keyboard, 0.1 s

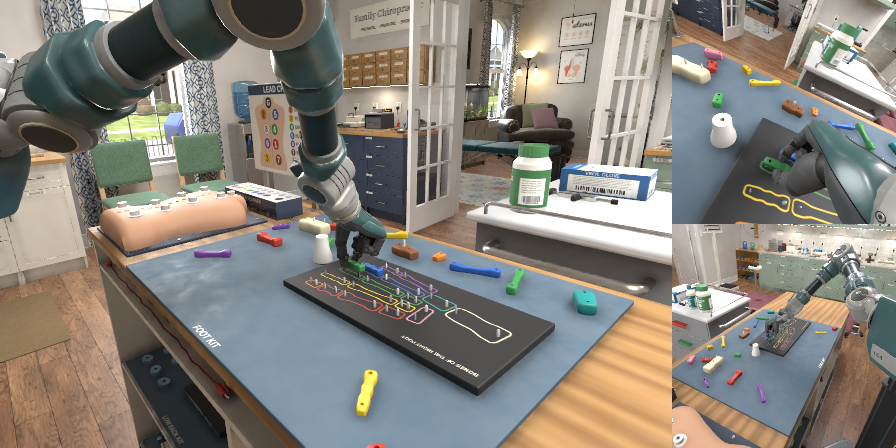R 18 308 749, -18 96 20, 78 2 62, 3, tips 15 33 125, 16 58 126, 6 45 66, -10 42 58, -21 41 53. Base. Camera 362, -1 30 95, 100 4 0

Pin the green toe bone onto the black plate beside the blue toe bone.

> f1 x3
